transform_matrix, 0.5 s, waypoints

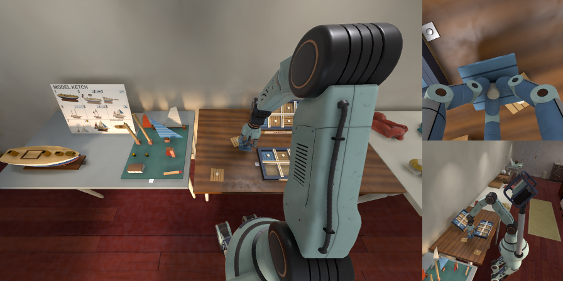R 415 -94 74, -3 6 -100, 90 44 0, 9, tips 0 -12 146, 11 6 146, -11 6 146. Base. Camera 43 193 713, 56 -14 -82, -24 -97 0
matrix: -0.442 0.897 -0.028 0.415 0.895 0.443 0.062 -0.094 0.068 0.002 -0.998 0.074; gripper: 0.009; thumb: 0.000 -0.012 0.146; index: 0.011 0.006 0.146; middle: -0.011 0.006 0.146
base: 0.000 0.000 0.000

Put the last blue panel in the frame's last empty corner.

matrix: -0.510 0.858 -0.055 0.290 0.853 0.513 0.096 -0.167 0.111 0.002 -0.994 0.074; gripper: 0.000; thumb: 0.000 -0.003 0.141; index: -0.001 -0.001 0.139; middle: 0.001 0.000 0.139
